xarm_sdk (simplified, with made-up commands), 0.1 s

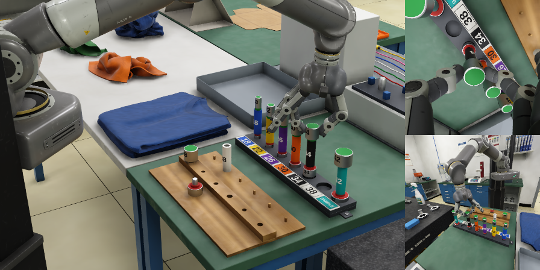R 568 -466 162, -3 9 -100, -28 95 10, 26, tips 0 -24 174, 30 100 175, 0 26 176, -30 100 175. Base. Camera -796 -890 879, 78 42 -46, 47 -88 -2
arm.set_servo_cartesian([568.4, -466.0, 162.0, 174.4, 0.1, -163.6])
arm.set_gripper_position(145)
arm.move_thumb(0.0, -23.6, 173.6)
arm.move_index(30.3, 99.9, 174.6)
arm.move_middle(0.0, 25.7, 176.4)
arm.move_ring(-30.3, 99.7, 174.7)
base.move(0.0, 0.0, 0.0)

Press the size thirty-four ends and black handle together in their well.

arm.set_servo_cartesian([568.4, -466.1, 152.0, 174.4, 0.2, -163.6])
arm.set_gripper_position(61)
arm.move_thumb(0.0, 12.7, 154.8)
arm.move_index(30.3, 99.7, 174.7)
arm.move_middle(0.0, -31.3, 141.2)
arm.move_ring(-30.3, 99.4, 174.8)
